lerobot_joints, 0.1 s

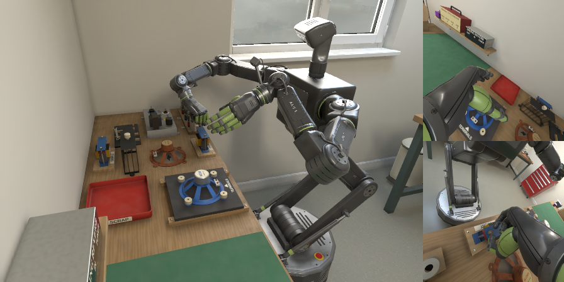R joints 99 42 -105 76 135 -90 -101, 462 -208 101, 0 0 -100, -66 75 0, 7, tips 17 31 107, 18 63 108, 6 43 74, -10 40 66, -22 39 60. L joints 81 48 -50 131 42 -103 132, 499 173 322, 66 -51 -56, -61 -79 1, 96, tips 15 12 123, 21 -106 124, 4 -106 125, -13 -107 122, -28 -104 102. Torso joints 318. Base. Camera 751 971 698, -25 -84 -49, -96 28 2
{"right_j1.pos": 99.0, "right_j2.pos": 42.1, "right_j3.pos": -104.9, "right_j4.pos": 76.4, "right_j5.pos": 135.2, "right_j6.pos": -89.7, "right_j7.pos": -101.0, "right_grip.pos": 7, "right_thumb_x.pos": 17.4, "right_thumb_y.pos": 31.3, "right_thumb_z.pos": 106.6, "right_index_x.pos": 17.9, "right_index_y.pos": 62.8, "right_index_z.pos": 107.8, "right_middle_x.pos": 6.2, "right_middle_y.pos": 43.5, "right_middle_z.pos": 73.9, "right_ring_x.pos": -9.8, "right_ring_y.pos": 40.2, "right_ring_z.pos": 65.8, "right_little_x.pos": -21.6, "right_little_y.pos": 38.9, "right_little_z.pos": 59.6, "left_j1.pos": 81.0, "left_j2.pos": 48.1, "left_j3.pos": -49.7, "left_j4.pos": 131.4, "left_j5.pos": 42.4, "left_j6.pos": -103.1, "left_j7.pos": 132.5, "left_grip.pos": 100, "left_thumb_x.pos": 15.0, "left_thumb_y.pos": 12.0, "left_thumb_z.pos": 123.1, "left_index_x.pos": 21.1, "left_index_y.pos": -105.6, "left_index_z.pos": 124.2, "left_middle_x.pos": 4.0, "left_middle_y.pos": -106.2, "left_middle_z.pos": 125.3, "left_ring_x.pos": -12.6, "left_ring_y.pos": -106.9, "left_ring_z.pos": 121.5, "left_little_x.pos": -28.2, "left_little_y.pos": -104.4, "left_little_z.pos": 102.2, "t1.pos": 317.6, "forward.pos": 0.0, "left.pos": 0.0, "turn_left.pos": 0.0}

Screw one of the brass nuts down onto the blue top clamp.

{"right_j1.pos": 98.0, "right_j2.pos": 42.2, "right_j3.pos": -104.9, "right_j4.pos": 76.5, "right_j5.pos": 134.7, "right_j6.pos": -88.9, "right_j7.pos": -101.3, "right_grip.pos": 7, "right_thumb_x.pos": 17.4, "right_thumb_y.pos": 31.4, "right_thumb_z.pos": 106.6, "right_index_x.pos": 17.3, "right_index_y.pos": 62.2, "right_index_z.pos": 107.9, "right_middle_x.pos": 5.8, "right_middle_y.pos": 43.8, "right_middle_z.pos": 73.2, "right_ring_x.pos": -9.7, "right_ring_y.pos": 40.4, "right_ring_z.pos": 65.4, "right_little_x.pos": -21.2, "right_little_y.pos": 38.8, "right_little_z.pos": 58.9, "left_j1.pos": 81.0, "left_j2.pos": 48.1, "left_j3.pos": -49.7, "left_j4.pos": 131.4, "left_j5.pos": 42.4, "left_j6.pos": -103.1, "left_j7.pos": 132.5, "left_grip.pos": 100, "left_thumb_x.pos": 15.0, "left_thumb_y.pos": 11.9, "left_thumb_z.pos": 123.1, "left_index_x.pos": 21.1, "left_index_y.pos": -105.6, "left_index_z.pos": 124.2, "left_middle_x.pos": 4.0, "left_middle_y.pos": -106.2, "left_middle_z.pos": 125.3, "left_ring_x.pos": -12.6, "left_ring_y.pos": -106.9, "left_ring_z.pos": 121.5, "left_little_x.pos": -28.2, "left_little_y.pos": -104.4, "left_little_z.pos": 102.2, "t1.pos": 317.6, "forward.pos": 0.2, "left.pos": 0.0, "turn_left.pos": 0.0}
